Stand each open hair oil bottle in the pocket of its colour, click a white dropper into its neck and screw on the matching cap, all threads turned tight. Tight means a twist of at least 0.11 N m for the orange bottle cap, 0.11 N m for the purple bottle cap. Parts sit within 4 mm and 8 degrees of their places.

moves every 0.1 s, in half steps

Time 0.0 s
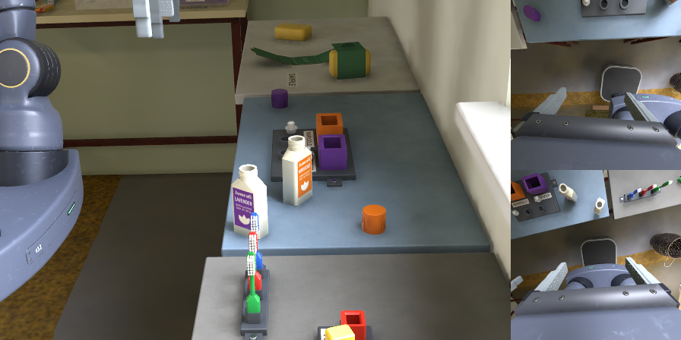C526 R459579539500600500483500402110e402534488 L454602621500600500482500402110e377534629

R498498499 L498498499
B501500494
B504499479
B507497462
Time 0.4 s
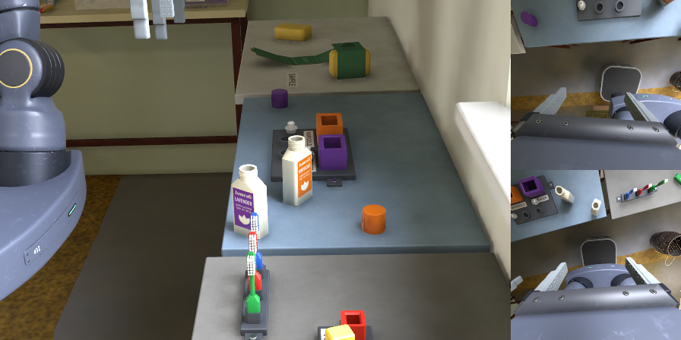C526 R459579535500600500479500402110e401534487 L458602617500600500478500402110e380534629

B509496450
B510496447
B508496453
B505497468
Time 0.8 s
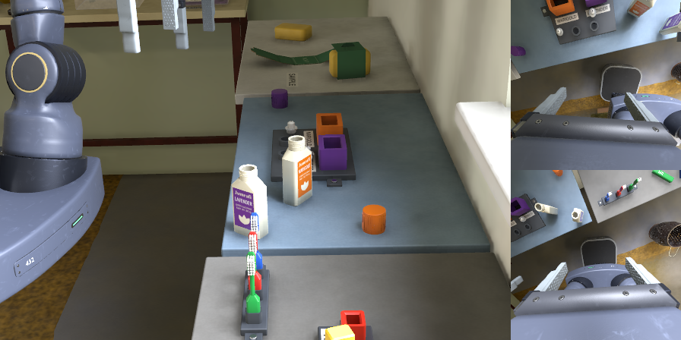C526 R460579519500600500464500407110e394534480 L470602600500600500464500407110e394534623

hold
hold
hold
hold
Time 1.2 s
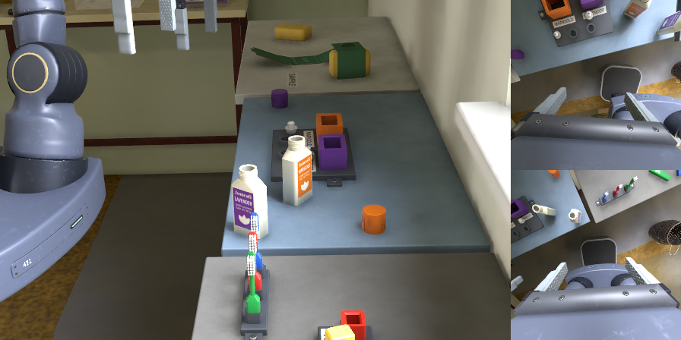C526 R459579518500600500464500407110e393534479 L470602599500600500463500407110e396534623

hold
R498500499
hold
hold
R497498497 L499500496500500500460
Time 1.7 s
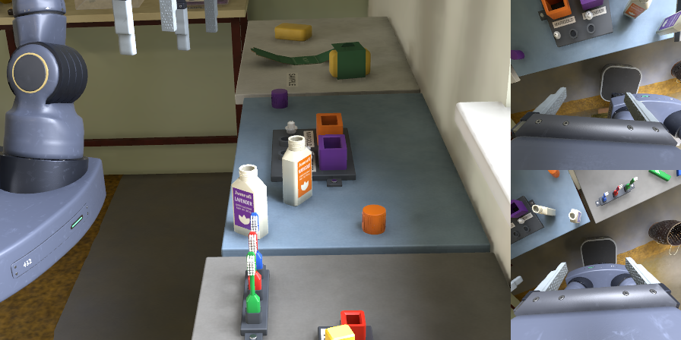C526 R459579518500600500464500407110e393534479 L470602599500600500463500407110e396534623

R491498484 L503504481500502500460
R484500467 L508508460502506499460
R477500448 L515518435502508499500
R470498432 L522526415500510500460
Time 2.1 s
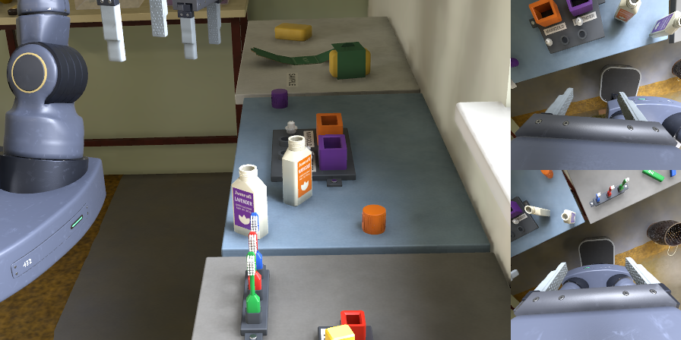C526 R456579509500600500464500407110e388533476 L473605588500600501459501409077e402533621

R468498424 L525530404500512500465
R468498422 L526532401499512498500
R469500426 L525532404498512499500
R467498428 L524532402498512499500
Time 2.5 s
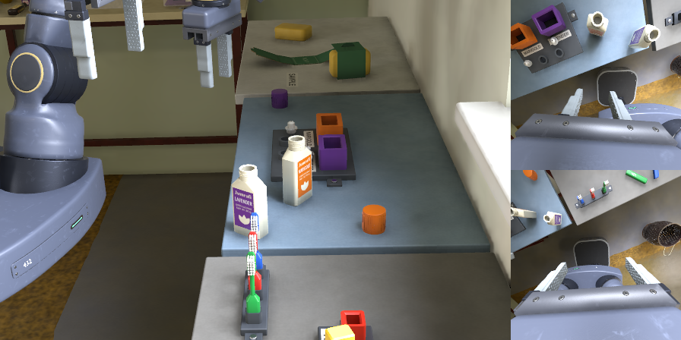C526 R450579495500600500464500407110e376532471 L479612569500600501452501412049e419532615

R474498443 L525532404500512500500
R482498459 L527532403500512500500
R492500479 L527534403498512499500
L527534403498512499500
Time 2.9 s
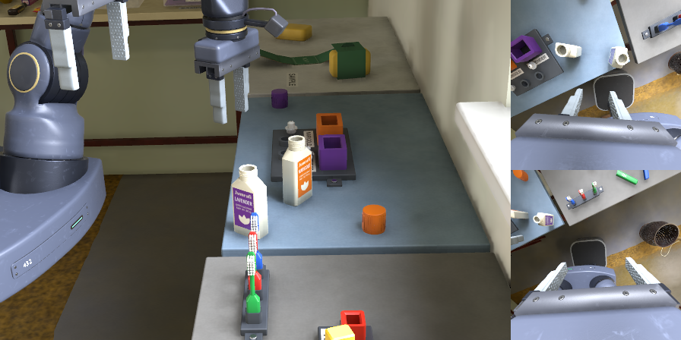C526 R446579485500600500464500407110e371532469 L485620545500600501443500418049e436535603

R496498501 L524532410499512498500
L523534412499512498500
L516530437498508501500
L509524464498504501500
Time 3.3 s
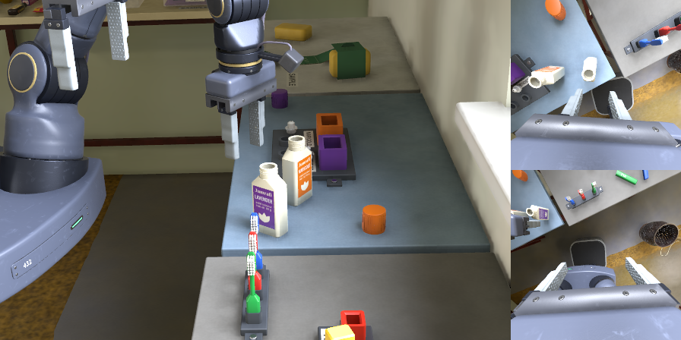C526 R446579485500600500464500407110e370532469 L490627529499600501437500422049e448540590

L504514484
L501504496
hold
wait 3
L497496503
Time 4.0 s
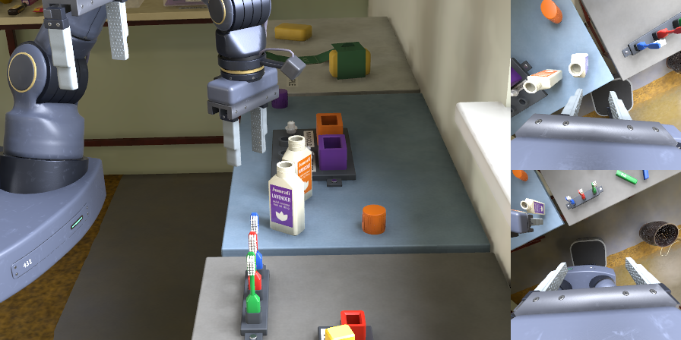C526 R446579485500600500464500407110e370532469 L490629527500600500437500422049e450541588

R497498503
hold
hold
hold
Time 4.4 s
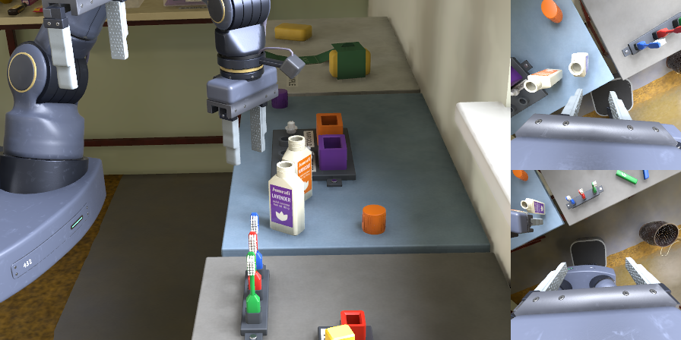C526 R446579485500600500464500407110e370532469 L490628528500600500437500422049e449541588

L513496503
L531492506502496499500
L550492509502494499500
L558494508500494500500
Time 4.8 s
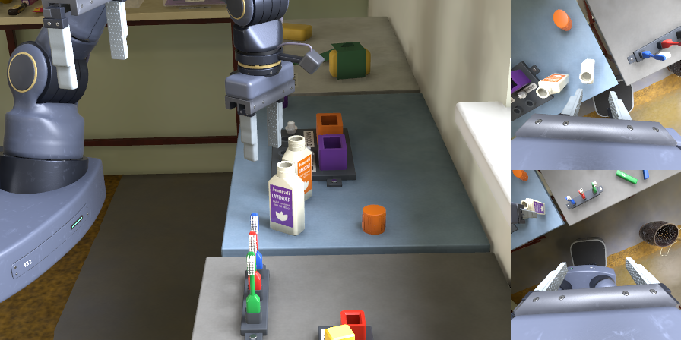C526 R446579485500600500464500407110e370532469 L498627529500600501439501420049e452543587

L550502507499494498500
L533510505499496498500
L513506503
L502502501
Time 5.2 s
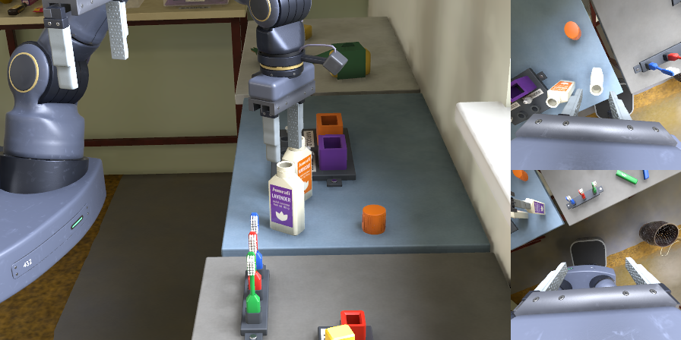C526 R446579485500600500464500407110e370532469 L505628529500600500441501419049e455546586

hold
hold
L498514499
L498530499
L498544501
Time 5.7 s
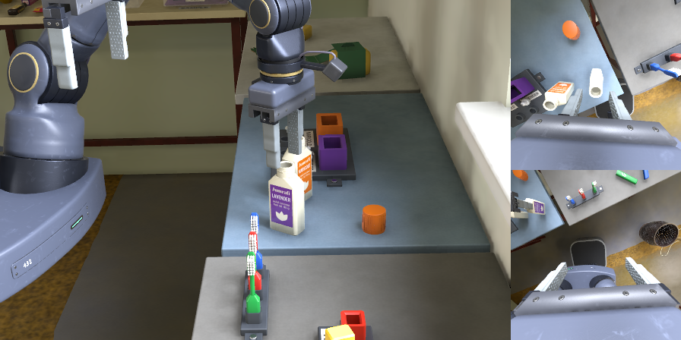C526 R446579485500600500464500407110e370532469 L505632529501600500441501419049e456547585

L499552502
L499554502
L498552501
L498538501
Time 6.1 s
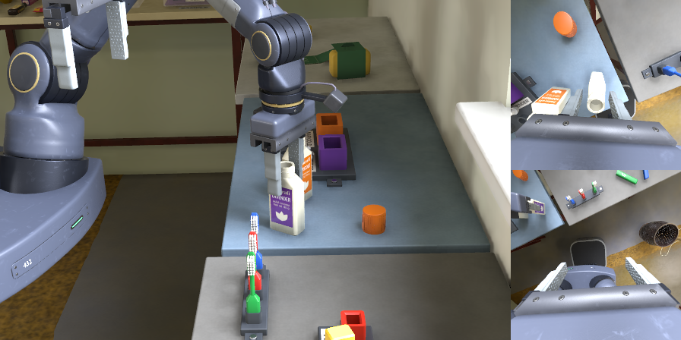C526 R446579485500600500464500407110e370532469 L505644529500600501441501419049e460550583

L498526501
hold
L498502501
hold
L498498501500500500475
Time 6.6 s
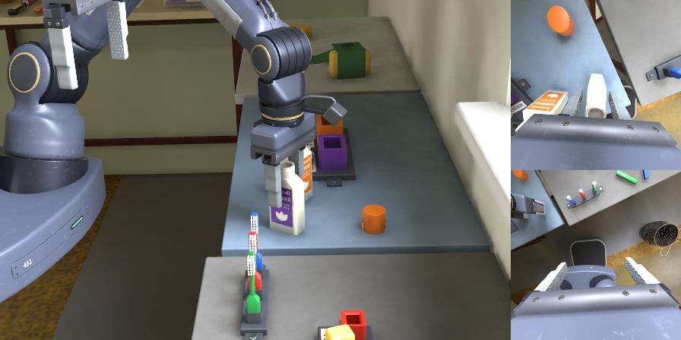C526 R446579485500600500464500407110e370532469 L505647529500600500441501419049e461551582

hold
hold
hold
hold
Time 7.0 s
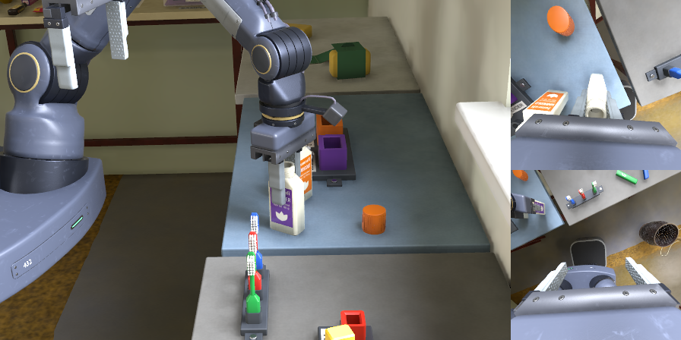C526 R446579485500600500464500407110e370532469 L505647529500600501441501419029e461551582

hold
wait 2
L498480501500504500500
L498458501500510500500
L498432501500518500500
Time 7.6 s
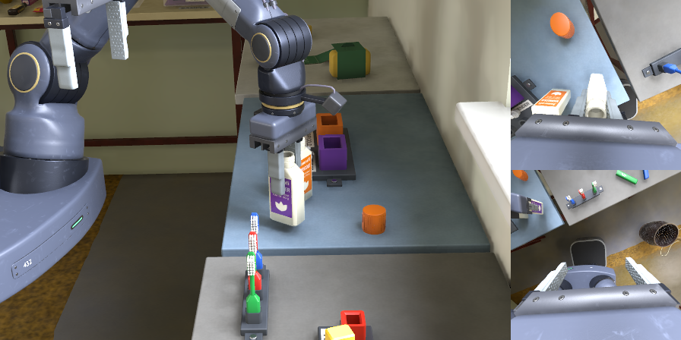C526 R446579485500600500464500407110e370532469 L505643529500600501438501421029e460550583

L499412502500524500500
L502400506500528500500
L504402515500530500500
L513412538500530500500
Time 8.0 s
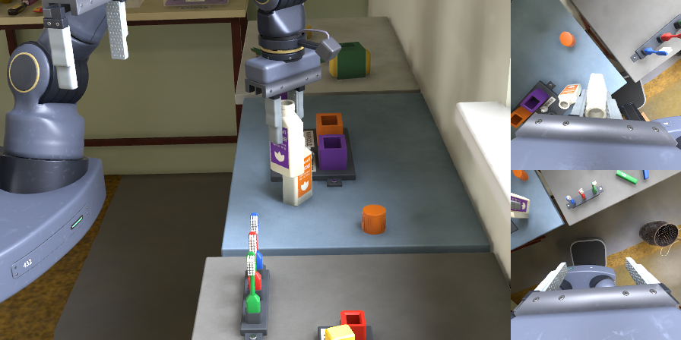C526 R446579485500600500464500407110e370532469 L506620532500600500421501438029e455545588

L521430559500530500500
L530458577500530500500
L535484588500530500500
L537502594500530500500
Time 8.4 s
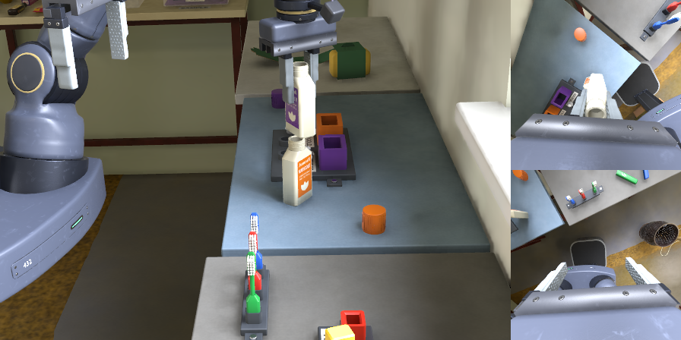C526 R446579485500600500464500407110e370532469 L513613549500600500409500457029e452543597

L537514595500530500500
L535518594500530500500
L535520594502530499500
L534522590502530499500
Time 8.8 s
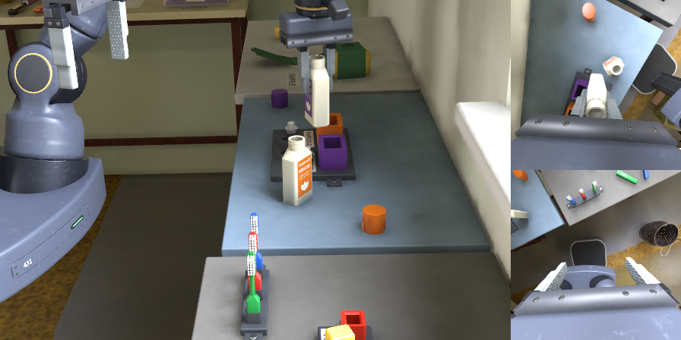C526 R446579485500600500464500407110e370532469 L521617569500600500402500479029e453545605

L536530590500530500500e515522537
L531544579500530500500
L524552564500528500500
L513550538502520499500
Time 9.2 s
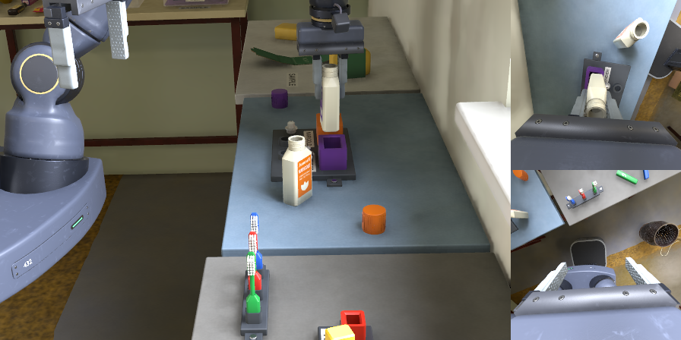C526 R446579486500600500464500407110e370532469 L528628585499600500400499500029e456550612

L504540515501514498500
L499520502
hold
L498496499500500500500
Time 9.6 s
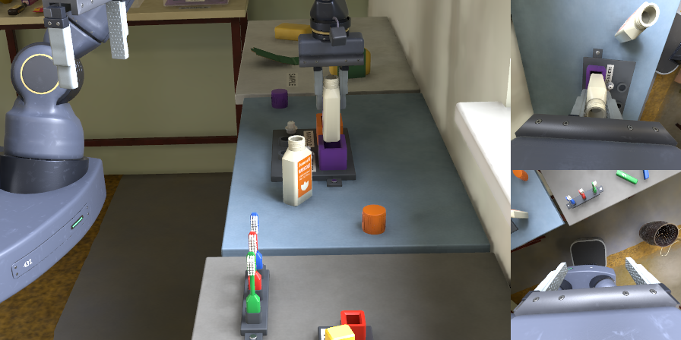C526 R446579486500600500464500407110e370532469 L528632586500600500400500505029e457551613

hold
L498500499
L499506498
L500512500
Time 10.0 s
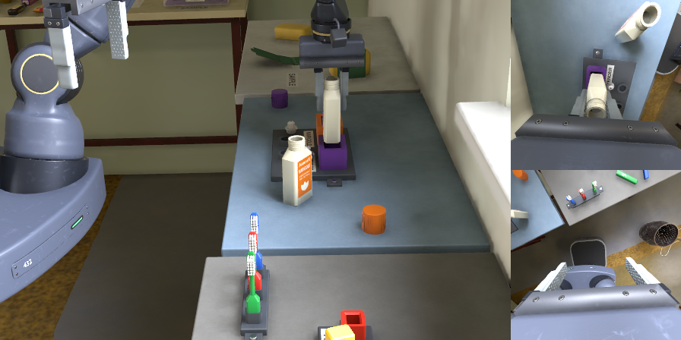C526 R446579486500600500464500407110e370532469 L528633586500600500400500505029e458552613

L500516500
L498520499
L498530499
L498540501
